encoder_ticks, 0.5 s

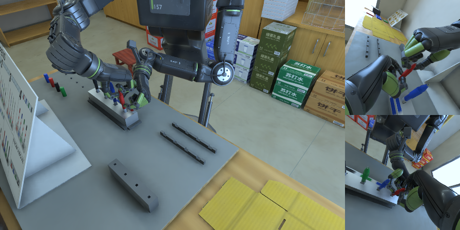R joints 80 9 -75 49 113 -104 -104, 491 -30 940, -5 4 -100, -85 52 6, 1, tips 17 35 107, 18 59 109, 6 43 74, -10 40 66, -21 39 59. L joints 25 5 -66 104 -44 -89 146, 495 -34 898, 81 -44 -39, -48 -88 0, 1, tips 18 -35 106, 19 -56 108, 7 -45 62, -10 -43 55, -22 -42 51. Torso joints 413. Base. Camera 981 315 1361, -71 -26 -66, -32 95 -3
2956,2148,1193,2608,3333,859,870,1,17,35,107,18,59,109,6,43,74,-10,40,66,-21,39,59,2337,2109,1299,3229,1548,1037,3714,1,18,-35,106,19,-56,108,7,-45,62,-10,-43,55,-22,-42,51,413,0,0,2048

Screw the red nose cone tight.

2946,2217,1191,2709,3352,967,1034,0,18,43,101,20,48,103,7,43,69,-10,40,62,-20,40,55,2338,2108,1300,3230,1549,1036,3712,0,19,-41,104,20,-50,105,7,-45,62,-10,-44,55,-21,-41,52,411,0,0,2048
